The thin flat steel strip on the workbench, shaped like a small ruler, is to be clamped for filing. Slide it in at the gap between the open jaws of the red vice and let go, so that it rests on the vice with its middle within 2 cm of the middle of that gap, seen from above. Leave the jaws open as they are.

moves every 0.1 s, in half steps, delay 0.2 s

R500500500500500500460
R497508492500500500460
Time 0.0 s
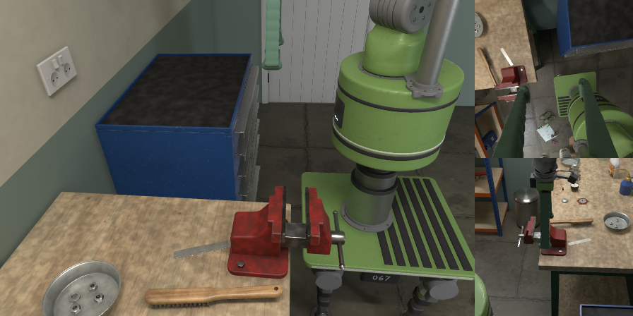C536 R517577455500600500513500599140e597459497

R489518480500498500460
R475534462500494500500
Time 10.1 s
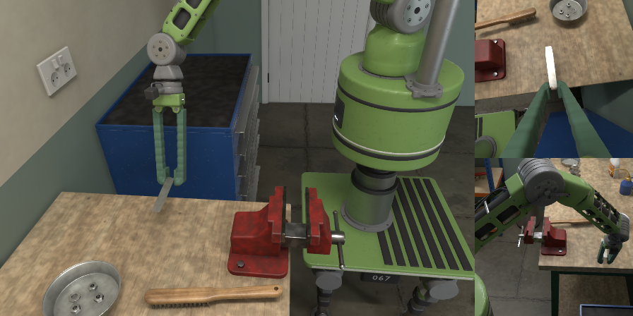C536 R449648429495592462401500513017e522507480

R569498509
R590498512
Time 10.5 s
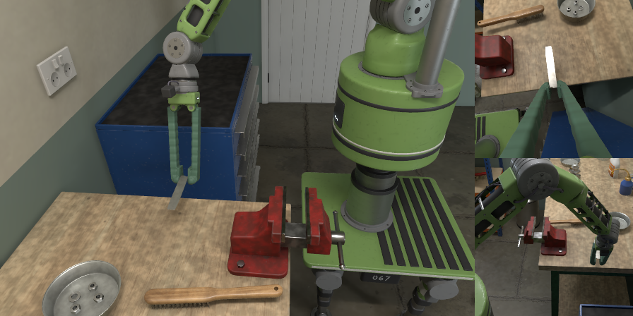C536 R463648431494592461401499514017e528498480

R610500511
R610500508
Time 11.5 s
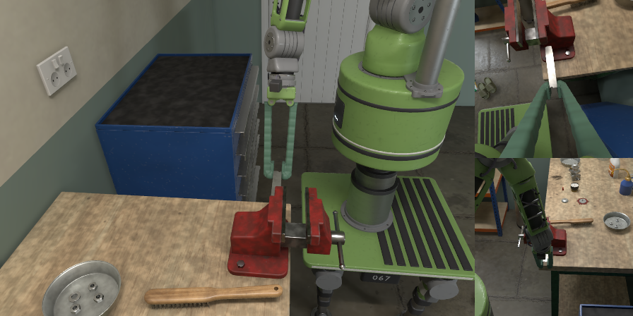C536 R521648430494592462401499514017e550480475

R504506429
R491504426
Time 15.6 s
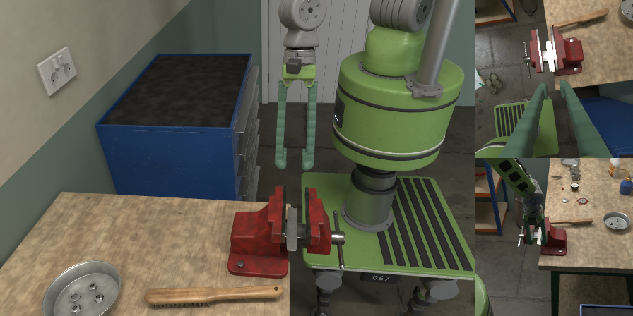C536 R526627414496597474401500513035e572469473

hold
hold
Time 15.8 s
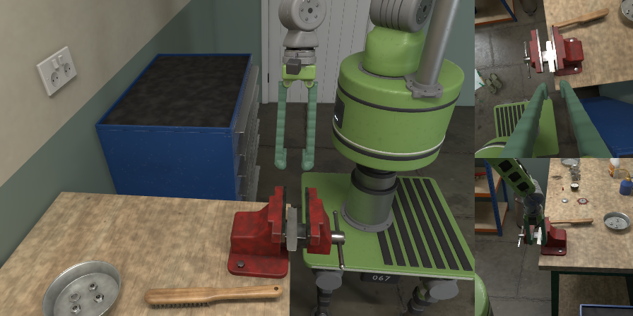C536 R526627414496597474401500513035e572469473

hold
hold
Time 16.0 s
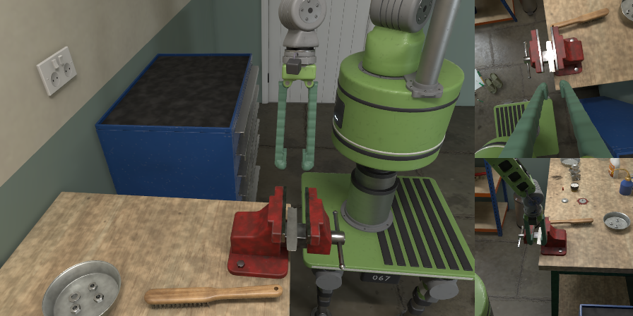C536 R526627414496597474401500513035e572469473

hold
hold
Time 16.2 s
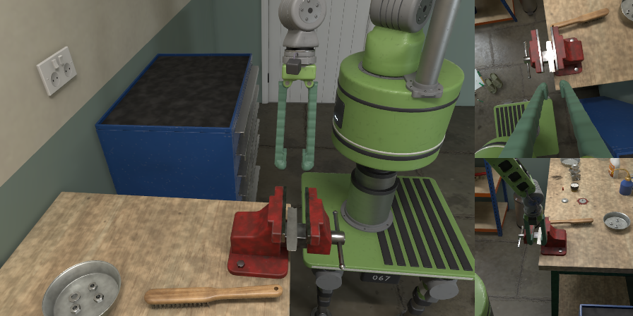C536 R526627414496597474401500513035e572469473

hold
hold
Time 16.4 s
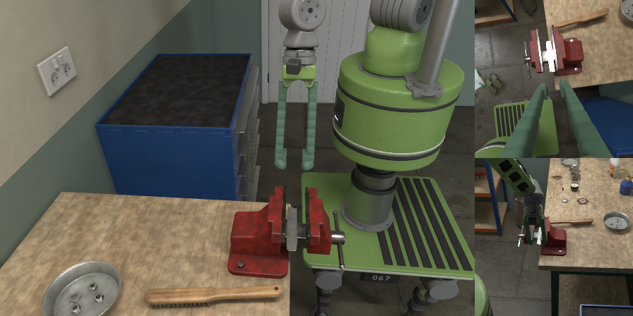C536 R526627414496597474401500513035e572469473

done
